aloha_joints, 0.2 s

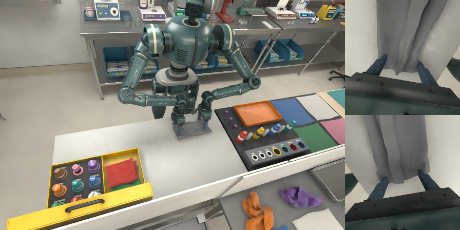R joints 52 34 -93 116 39 -83 -3, 339 -95 24, 19 -1 -98, 98 -1 19, 80. L joints 55 32 -97 116 40 -82 0, 336 82 25, 20 0 -98, -98 2 -20, 80. Torso joints 489. Base. Camera 931 -417 961, -57 27 -77, 27 95 13
[0.957, 0.555, -1.692, 2.022, 0.693, -1.426, -0.006, 0.73, 0.900, 0.596, -1.620, 2.026, 0.683, -1.445, -0.049, 0.73, 0.489, 0.000, 0.000, 0.000]

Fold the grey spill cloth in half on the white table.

[0.954, 0.551, -1.692, 2.011, 0.692, -1.420, -0.010, 0.73, 0.898, 0.598, -1.621, 2.020, 0.681, -1.438, -0.053, 0.73, 0.489, 0.000, 0.000, 0.000]
